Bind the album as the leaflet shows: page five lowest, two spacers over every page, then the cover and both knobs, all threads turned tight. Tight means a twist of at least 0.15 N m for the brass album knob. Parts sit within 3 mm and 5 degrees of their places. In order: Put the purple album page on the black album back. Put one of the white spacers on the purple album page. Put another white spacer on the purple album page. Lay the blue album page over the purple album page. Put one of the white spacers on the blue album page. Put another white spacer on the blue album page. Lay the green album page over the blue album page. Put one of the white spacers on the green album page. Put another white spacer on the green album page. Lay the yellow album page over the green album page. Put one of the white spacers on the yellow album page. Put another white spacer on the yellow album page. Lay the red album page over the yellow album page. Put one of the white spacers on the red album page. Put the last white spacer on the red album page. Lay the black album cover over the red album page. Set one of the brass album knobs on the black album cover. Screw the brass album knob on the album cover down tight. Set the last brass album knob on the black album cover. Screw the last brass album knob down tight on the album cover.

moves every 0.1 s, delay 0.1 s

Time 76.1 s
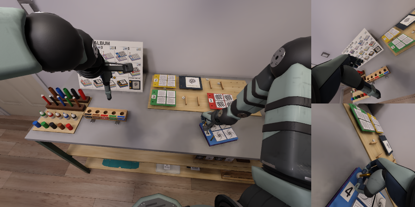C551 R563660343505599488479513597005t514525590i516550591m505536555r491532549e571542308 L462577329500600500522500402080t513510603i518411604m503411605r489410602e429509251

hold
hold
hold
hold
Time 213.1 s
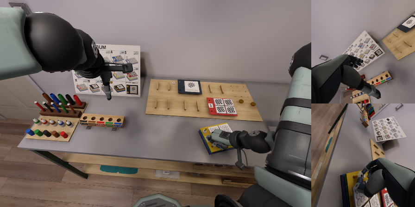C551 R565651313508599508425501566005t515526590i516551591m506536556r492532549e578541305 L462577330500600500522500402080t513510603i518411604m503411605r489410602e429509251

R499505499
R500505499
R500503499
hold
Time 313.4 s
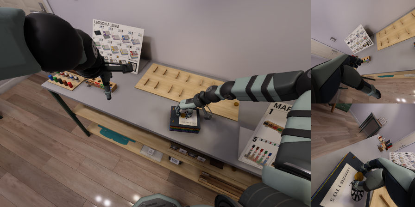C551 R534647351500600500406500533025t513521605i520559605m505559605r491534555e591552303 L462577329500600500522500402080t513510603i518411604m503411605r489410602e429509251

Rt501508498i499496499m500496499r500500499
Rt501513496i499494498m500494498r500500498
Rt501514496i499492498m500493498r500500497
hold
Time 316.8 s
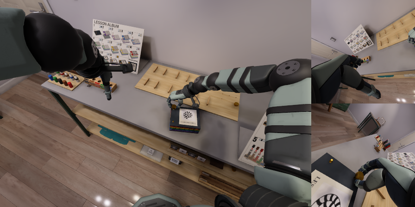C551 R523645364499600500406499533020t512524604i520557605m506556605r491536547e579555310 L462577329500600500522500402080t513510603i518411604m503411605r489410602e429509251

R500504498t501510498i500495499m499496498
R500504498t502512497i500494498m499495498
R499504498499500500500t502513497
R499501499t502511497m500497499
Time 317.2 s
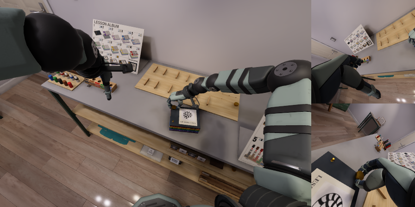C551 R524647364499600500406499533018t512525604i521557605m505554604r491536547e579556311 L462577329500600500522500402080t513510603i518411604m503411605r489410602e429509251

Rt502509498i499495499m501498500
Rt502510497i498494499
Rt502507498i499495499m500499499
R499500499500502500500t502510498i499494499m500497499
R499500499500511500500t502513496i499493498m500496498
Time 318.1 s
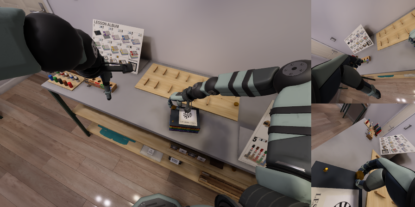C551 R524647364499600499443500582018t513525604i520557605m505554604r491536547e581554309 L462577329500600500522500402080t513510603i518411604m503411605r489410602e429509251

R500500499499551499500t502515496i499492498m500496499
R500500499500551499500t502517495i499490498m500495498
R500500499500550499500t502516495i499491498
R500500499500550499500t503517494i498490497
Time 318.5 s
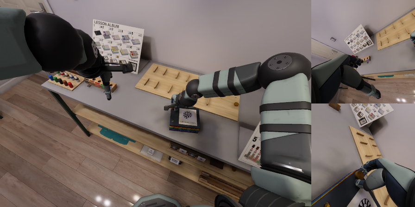C551 R524647363498600499506501600017t512525604i521557605m505554604r491536547e566552314 L462577330500600500522500402080t513510603i518411604m503411605r489410602e430509251

R501500499500552499500i498491497
R501500499499552498500t504516495
R501500498499552498500e439514501
R501500497499552499500e436510494
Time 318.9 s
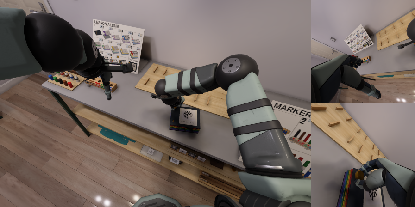C551 R524647363499600499575501566017t513525604i520557605m505553604r491536547e542557316 L462577329500600500522500402080t513510603i518411604m503411605r489410602e430509251

R501500498500550499500t503517494i498490497e441516490
R501500498500543499500t502512497i499492499m500498500e449523489
R500499498500534500500t502513496i499492498e460526490
R500499498500519500500t502515495i498490498m499496499
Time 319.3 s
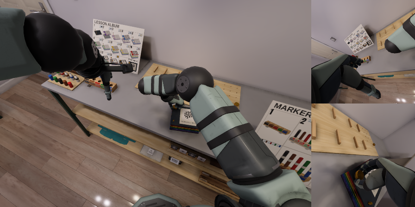C551 R525647363499600500600501506018t513525604i521557605m505554604r491536547e521564312 L462577329500600500522500402080t513510603i518411604m503411605r489410602e430509250

R500499498500506500500t502513496i498491498m499497499
Rt502509498i498493498m500498499
Rt502508498
Rt502508498i499493498m500499499
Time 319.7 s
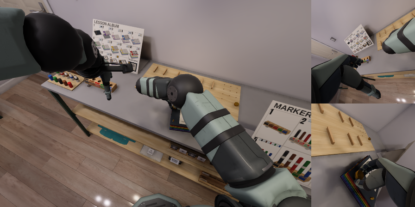C551 R524647363499600500600501501018t513525604i520558605m505554604r491536547e518566311 L462577329500600500522500402080t513510603i518411604m503411605r489410602e430509250

R501500498
R501500498500499500500t501505499i499496499m500499500
R501499498500496500500t500501500i499500500m500499500
R502498498500487500500t500499500m500501500e505483500
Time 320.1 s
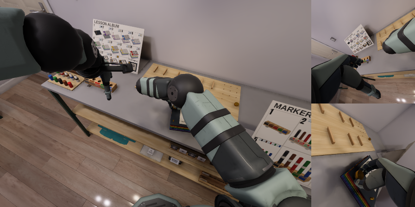C551 R524647363499600500600501504019t513524604i520558605m505554604r491536547e519565311 L462577329500600500522500402080t513510603i518411604m503411605r489410602e430509250

R502499499500474501500i500501500
R502499499500463501500t500499500m500502500
R501499499501456501500i500501500
R500499499501453501500t500498500i500503500m500503500
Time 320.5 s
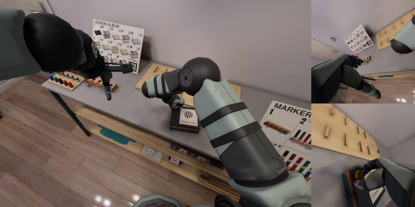C551 R525647363499600500585501553022t513523605i520560605m505556604r491536547e528551311 L462577329500600500522500402080t513510603i518411604m503411605r489410602e430509251

R500499499500452501500
R500499500500451501500
R500500500500450501500i500499500
R499500500501450502500
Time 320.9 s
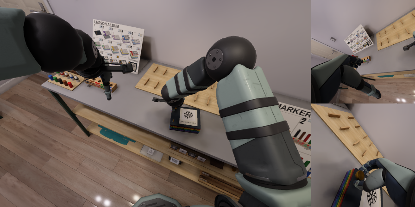C551 R525647363500600499525501597027t513521605i520562605m505559604r491536547e541540310 L462577329500600500522500402080t513510603i518411604m503411605r489410602e430509251

R499499500501451502500i500498500
R499499500501451501500
R498499500501450501500m501499500
R498499500500449501500m500499500
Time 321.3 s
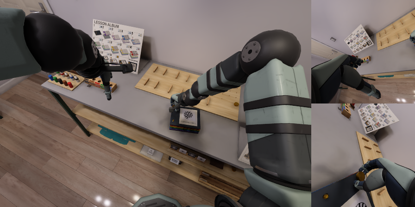C551 R524647364499600500452500588026t513521605i520560605m505559604r491536547e557540310 L462577329500600500522500402080t513510603i518411604m503411605r489410602e429509251

R498499499500449501500t500499500r500499501
R498499499501449501500t500498500m500501501r500499504
R498499499501450501500r500499504
R498499499501459501500
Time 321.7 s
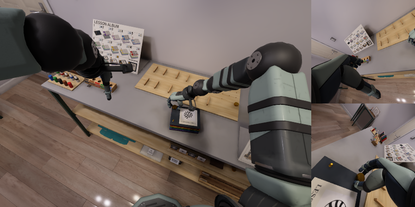C551 R523647364499600500405499530028t513519605i520560605m505559605r491535550e562549314 L462577329500600500522500402080t513510603i518411604m503411605r489410602e429509251

R499499498501479500500t499500500
R499499498500495500500
hold
hold
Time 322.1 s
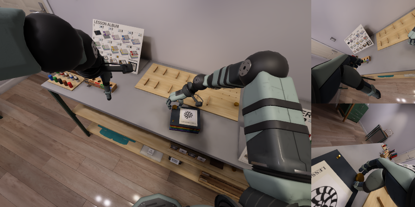C551 R524647364499600500401499511029t513518605i520560605m505559605r491535551e562552315 L462577329500600500522500402080t513510603i518411604m503411605r489410602e429509250

hold
R501498501t500503500i500498500m500499500r500499504
R502497502500501500500t500506500i500495500m500495500
Rt500506500i500494500
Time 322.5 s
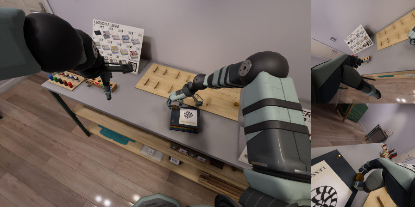C551 R524646364499600500401499512025t513520605i520558606m505558605r491534554e562552315 L462577329500600500522500402080t513510603i518411604m503411605r489410602e429509250

R500499500500502500500t500505498i500499499m500499499
R500499499500503500500t500510497i499497499m500498498r500500498
R500499499500508500500t501516495i499494498m500495497
R499498499500525500500i499493498r500500498e504486494
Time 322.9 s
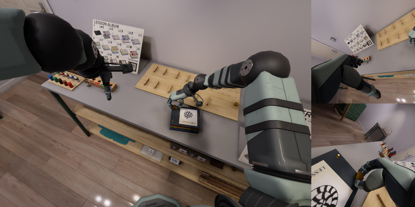C552 R524647364499600499403499524019t513524604i520556605m505555604r491534553e562551314 L462577329500600500522500402080t513510603i518411604m503411605r489410602e429509250

R499498499500542499500t501516495i499491497m500493498r500500498
R500498498500549499500r500500498
R501498497500551499500t503516495i499492498r500500498
R501499497499552499500t504517495i498491498m499492497r500500498
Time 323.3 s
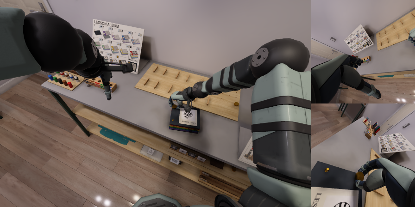C551 R525646364499600500438499578018t511524604i520556605m505555604r491534551e561541310 L462577329500600500522500402080t513510603i518411604m503411605r489410602e429509250

R500499498499551499500m499491497r500500498
R500499498500551498500r500501498
R500499498500552498500
R500499498499552499500
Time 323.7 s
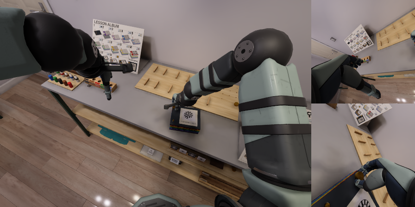C551 R525646364499600500511500599018t513525604i520556605m504554604r491535549e545539309 L462577329500600500522500402080t513510603i518411604m503411605r489410602e430509251

R500499498499552499500i499490497m500493497r500501498
R500499498500552499500
R500499498500551499500
R500499498500549499500
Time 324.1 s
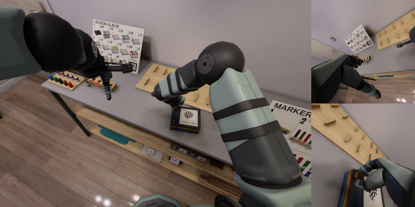C551 R525646363499600500578501562018t513524604i520556605m504554604r491536547e530548310 L462577329500600500522500402080t513510603i518411604m503411605r489410602e430509250

R500499498500546499500
R500499498499539499500
R500499498499530499500
R500498498500517500500t501516495
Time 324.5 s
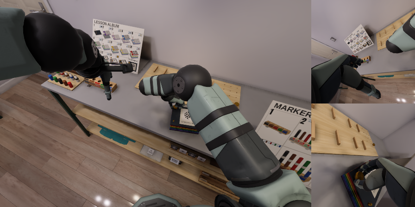C552 R525646363499600500600501504018t513524604i520556605m504554604r491536547e520563311 L462577329500600500522500402080t513510603i518411604m503411605r489410602e430509250

hold
hold
hold
hold
hold
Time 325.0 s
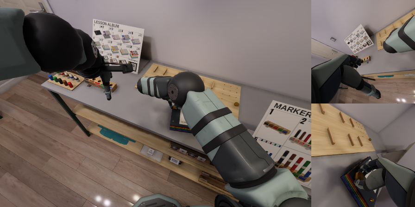C552 R525646363499600500600501502018t513524604i520556605m504554604r491536547e519564311 L462577329500600500522500402080t513510603i518411604m503411605r489410602e430509250

R502498498
hold
hold
hold
R501498498500497500500t501508498i499495499m500497499
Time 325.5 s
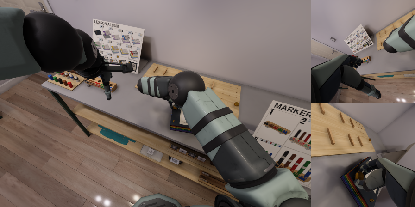C552 R525646363499600500600501503018t513524604i520556605m504554604r491536547e519564311 L462577329500600500522500402080t513510603i518411604m503411605r489410602e430509250

R502498498500492500500t500499500i500499500m500499500
R503498498500479500500i500501500m500501500e510478500
R502498498501466501500
R501498498501458501500t499501500i500501500m500502500
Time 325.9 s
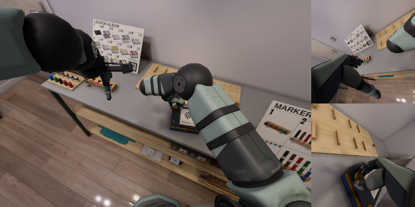C552 R526646363499600500594501533022t513521605i520557605m504555604r491536547e525554311 L462577329500600500522500402080t513510603i518411604m503411605r489410602e430509250

R501499499500453501500t499500500i500502500m500502500
R501500500500451501500t500498500i500503500m500502500
R501500500501451501500t500498499m500502500
R501500500501452501500i500501500r500499502
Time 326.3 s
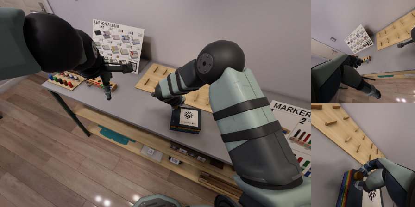C551 R526646363499600500539501592026t513520604i520560605m504558604r491536547e536542309 L462577329500600500522500402080t513510603i518411604m503411605r489410602e430509251

R500499500500451501500t500499500m500502500r500499504
R500499501500451501500m501502501r500498505
R499499501501451502500r500499505
R499499501501450502500r500499504
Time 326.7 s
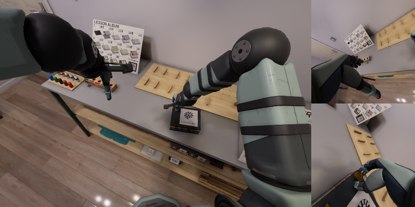C551 R525646364499600499475500597028t513519604i520560605m505560605r491534552e553538309 L462577329500600500522500402080t513510603i518411604m503411605r489410602e430509251

R499499501501450501500r500500503
R499499500501450501500
R499499500501449501500r500500501
R498499500500450500500
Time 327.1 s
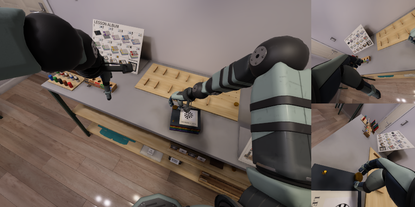C551 R525646364499600500410499544028t513519604i520560605m505560605r491534555e562545312 L462577329500600500522500402080t513510603i518411604m503411605r489410602e429509251

R498500499500454500500
R499500498501471501500
R500499498
R499498498500499500500
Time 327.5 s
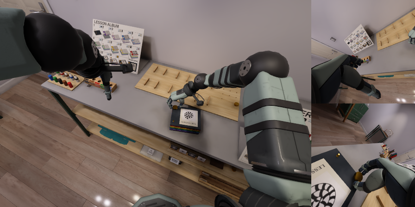C552 R525646364499600500400499510028t513519604i520560605m505560605r491534555e562552314 L462577329500600500522500402080t513510603i518411604m503411605r489410602e429509250

hold
Rt500502500i500498500m500498500
R500500498500501500500t500505500i500495500m500495500
R500500497m500495500
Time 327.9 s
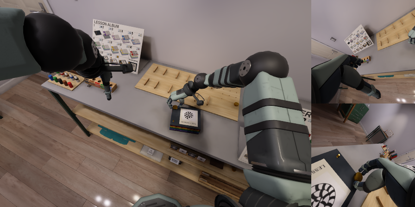C551 R525646364499600500401499510025t513520604i520558605m505558605r491534555e562552315 L462577329500600500522500402080t513510603i518411604m503411605r489410602e429509251

R500500497500501500500t500502500i499500500m500499500
R499499498500502500500t501507498i499498499m500498498r500500499
R499499498500503500500t502515496i499494498m500495497r500500497
R499499499500507500500t502518494i499492498m500493497
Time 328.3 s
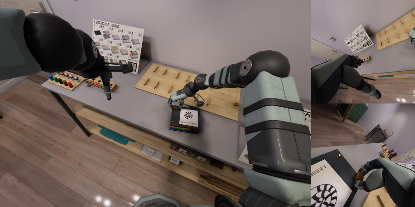C551 R525646363499600500401499513020t512523604i520556605m505555604r491534554e562552314 L462577329500600500522500402080t513510603i518411604m503411605r489410602e429509250

R499499499500524500500r500500498
R499498499500541499500t503518494i499491497m499492497r500500498
R500498498499547499500r500500498
R500499498499548499500r500500498
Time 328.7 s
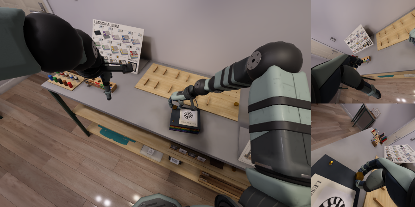C551 R525646363498600499427500568018t512524604i520556605m505555604r492534551e561543311 L462577329500600500522500402080t513510603i518411604m503411605r489410602e429509251

R500499498500549499500r500500498
R501499498500549499500
R501499498499549499500t503517495i498490498r500501498
R501499498499549498500
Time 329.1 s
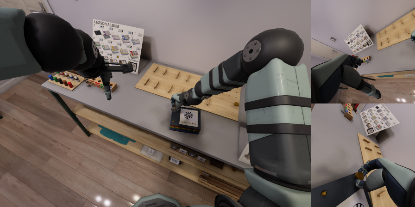C551 R525646363498600499484501599018t512525604i520556605m505555604r491534549e550538309 L462577329500600500522500402080t513510603i518411604m503411605r489410602e430509251

R500499498500549498500
R500499498500549499500
R500499498500550499500r500501499
R501499498499550499500
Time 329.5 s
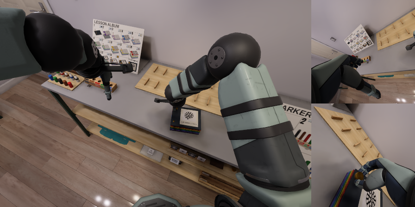C551 R525646363499600500555501584018t513524604i520556605m504555604r491535548e533542309 L462577329500600500522500402080t513510603i518411604m503411605r489410602e430509251

R500499498499549499500t502516495m500493498r500501499
R500499499500546499500t502515495i499491497
R500499499500541499500
R500499498500536499500t501514496m501494498
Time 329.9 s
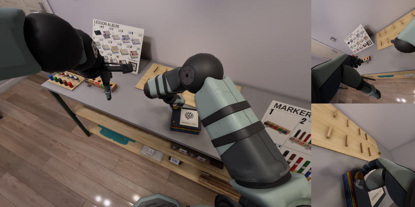C551 R525646362499600500596501528018t512524604i520555605m504555605r491536547e523555310 L462577329500600500522500402080t513510603i518411604m503411605r489410602e430509250

R500499498500529499500i499492498
R500499498500523500500
R500499499500513500500
Rt503514496
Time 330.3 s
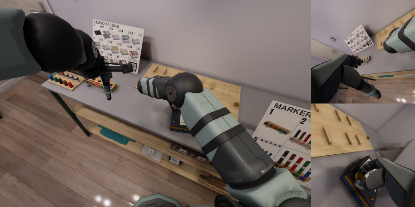C551 R525646362499600500600501494019t511524604i521555605m506555605r491536547e517566310 L462577329500600500522500402080t513510603i518411604m503411605r489410602e430509250

hold
Rt503513496i498493498
R501499498500499500500t502510497i499495498m499496498
R501499498500496501500t501503499i500498499m500498499
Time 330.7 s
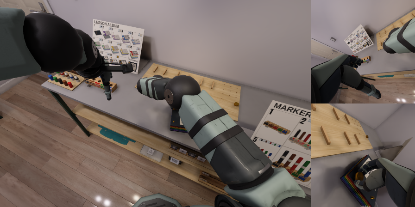C551 R525646362499600500600500494019t512524604i520556605m506555605r491536547e517566310 L462577329500600500522500402080t513510603i518411604m503411605r489410602e430509250

R501499499500492501500t499500500i501500500m500501500
R502499499500480500500t500499500
R502499498500467500500i500501500m500501500
R501499498501460501500t500499500i500502500m500501500
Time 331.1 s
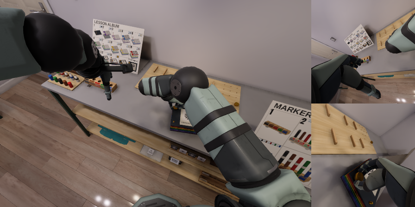C551 R525646362500600499595501532023t512521604i521557605m506557605r491536547e523556311 L462577329500600500522500402080t513510603i518411604m503411605r489410602e430509250

R501499499501455501500t499498500i500504500m500503500
R501499499500452501500i500503500
R501500500500451501500
R501500500501451501500t500499500i499500500r500499503
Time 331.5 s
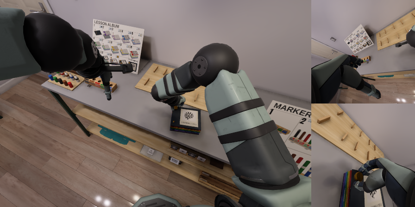C551 R525646363499600499556501583027t512519604i521560605m506559605r491536547e533543309 L462577329500600500522500402080t513510603i518411604m503411605r489410602e430509251

R500499500501451501500t501499500r500499504
R500499500500450501500r500499504
R500499500500450501500m500501500r500499505
R500499500501450502500r500499504
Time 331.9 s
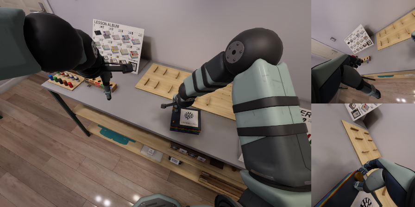C551 R525646363500600499484501599028t512519604i520560605m506560605r492534552e550538309 L462577329500600500522500402080t513510603i518411604m503411605r489410602e430509251

R500499501501450502500r500499503
R499499501501450501500r500500502
R499499501500450501500
R499499500500450501500
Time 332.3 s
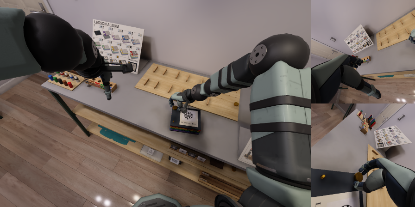C551 R525646364499600499420499561029t512519604i520560605m506560605r492534555e561543311 L462577329500600500522500402080t513510603i518411604m503411605r489410602e429509251

R499499499501453501500
R499499499501471500500
hold
R499499498500499500500
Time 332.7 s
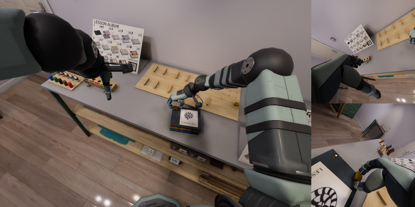C552 R525646363499600500402499520029t512519604i520560605m506560605r492534555e562550314 L462577329500600500522500402080t513510603i518411604m503411605r489410602e429509250

hold
Rt500502500i500499500m500499500
R499500498t500505500i500496500m500495500
R499501496
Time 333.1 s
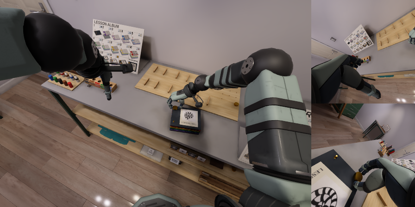C551 R525646363499600500402499520025t512520604i520558605m506559605r492534555e562550314 L462577329500600500522500402080t513510603i518411604m503411605r489410602e429509251

R499500497500501500500t500499500i500496500m500495500
R499499498500502500500t501504499i499500500m500500499
R499499498500503500500t502511497i499498499m500498498r500500498
R499499498500508500500t502513497i499497499
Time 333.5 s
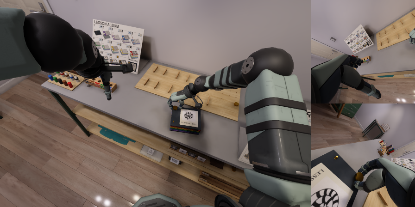C551 R525647363499600499403499524021t512523604i519556605m506556604r492534554e562550314 L462577329500600500522500402080t513510603i518411604m503411605r489410602e429509250

R499499499500526500500i500496499m499497499r500500497
R499499499500543499500t502511497i500495499m499496499
R499499498500551499500t502512497r500500498
R500499498500553499500i499494498r500500498
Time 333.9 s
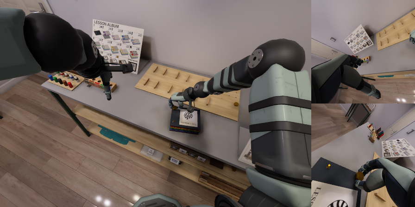C551 R524647363499600500430499571019t512524604i520556605m505555604r492534552e560542311 L462577329500600500522500402080t513510603i518411604m503411605r489410602e429509251

R500499499499553499500t502513496i499493498m500495498r500500498
R500499499499552499500t503515496i498492498m500494498r500500498
R500499499500552498500t503513496i498493498m500495498r500501498
R501499499500553498500t503515495i498492497r500501498
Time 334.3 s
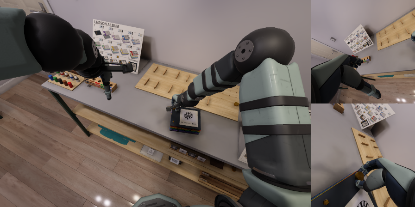C551 R525647362499600499502501600019t512524604i520556605m505555604r492534549e545538309 L462577329500600500522500402080t513510603i518411604m503411605r489410602e430509251

R501499499500553499500t503516495m500494498r500501498
R501499499500554499500t502513496i499493498m500495499
R501499498500554499500t502514495i499492498m500495498r500501499
R501499498500552499500t502509497i499494499m501497499r500501499
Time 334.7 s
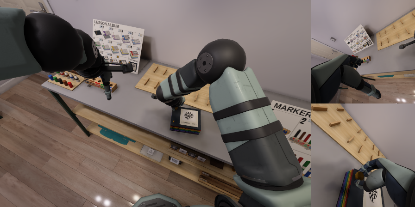C551 R525647362499600500580501559019t512525604i520556605m505555604r492536547e529546309 L462577329500600500522500402080t513510603i518411604m503411605r489410602e430509251

R501499498499548499500
R501499498499543499500
R501499498500535499500m500497499
R500498498500527499500
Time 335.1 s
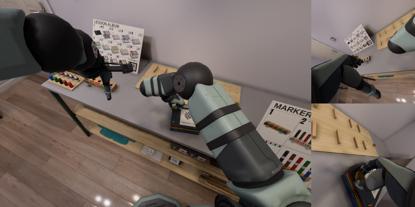C552 R525647362499600500600501508019t512524604i520556605m506555604r491536547e520560310 L462577329500600500522500402080t513510603i518411604m503411605r489410602e430509250

R500499498500515500500
hold
hold
R501498499500500500500
